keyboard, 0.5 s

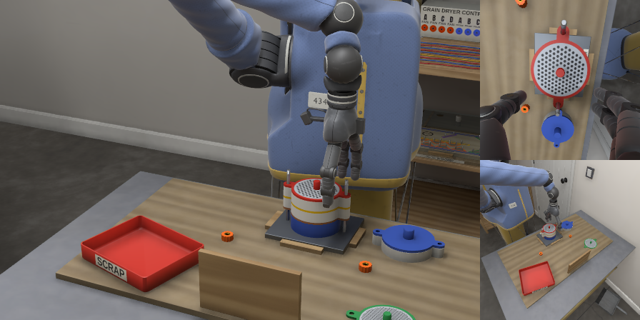R 205 735 1512, 1 100 -1, 41 1 91, 122, tips 0 -73 177, 15 72 178, -15 71 178. Base. Camera 874, 0 41 91, 100 1 0

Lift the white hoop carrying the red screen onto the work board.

> a38 f19 w16
